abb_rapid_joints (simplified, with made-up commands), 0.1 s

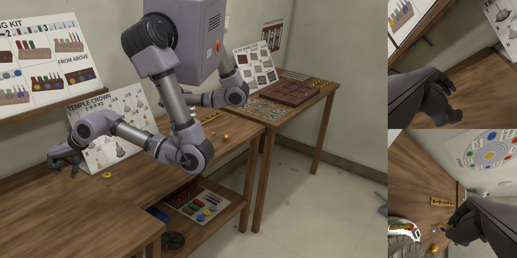R joints -34 9 116 -38 -104 57, 110 -433 150, -62 -19 -76, 35 -94 -5, 0, tips 15 38 124, 21 54 125, 5 52 125, -12 42 57, -27 39 52. L joints -34 4 138 0 -63 0, 297 289 197, 6 7 -100, -100 5 -5, 40, tips 15 -19 124, 23 -75 125, 5 -74 125, -11 -40 66, -27 -38 59. Torso joints 660. Base. Camera -397 1122 888, 27 -85 -45, -94 -33 5
T_ROB_R: MoveAbsJ [-34.3,9.0,116.1,-38.1,-103.9,56.5], v10, fine, tool0;
T_ROB_R: g_MoveTo 0.0;
T_ROB_R: Set_thumb [14.9,38.3,124.1];
T_ROB_R: Set_index [21.0,53.6,125.4];
T_ROB_R: Set_middle [5.0,52.3,125.2];
T_ROB_R: Set_ring [-11.6,41.6,57.1];
T_ROB_R: Set_little [-27.4,38.6,52.4];
T_ROB_L: MoveAbsJ [-34.1,4.2,137.5,-0.3,-63.2,-0.1], v10, fine, tool0;
T_ROB_L: g_MoveTo 40.0;
T_ROB_L: Set_thumb [14.7,-19.3,124.3];
T_ROB_L: Set_index [23.0,-74.6,125.3];
T_ROB_L: Set_middle [5.0,-74.1,125.1];
T_ROB_L: Set_ring [-11.3,-40.1,65.8];
T_ROB_L: Set_little [-27.1,-37.7,59.4];
Set_torso [659.6];
Set_base [0.0,0.0,0.0];

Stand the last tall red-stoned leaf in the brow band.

T_ROB_R: MoveAbsJ [-30.5,5.3,111.7,-39.5,-108.8,60.2], v200, fine, tool0;
T_ROB_R: Set_thumb [15.6,47.7,120.9];
T_ROB_R: Set_index [21.0,48.2,123.5];
T_ROB_R: Set_middle [5.0,48.7,123.0];
T_ROB_R: Set_ring [-11.6,42.2,55.8];
T_ROB_R: Set_little [-27.3,39.2,51.0];
T_ROB_L: MoveAbsJ [-34.2,4.4,137.5,-0.1,-63.2,0.1], v10, fine, tool0;
T_ROB_L: g_MoveTo 40.5;
T_ROB_L: Set_thumb [14.8,-19.3,124.4];
T_ROB_L: Set_ring [-11.5,-40.0,65.9];
T_ROB_L: Set_little [-27.5,-38.0,58.5];
Set_base [-0.2,-0.1,0.0];
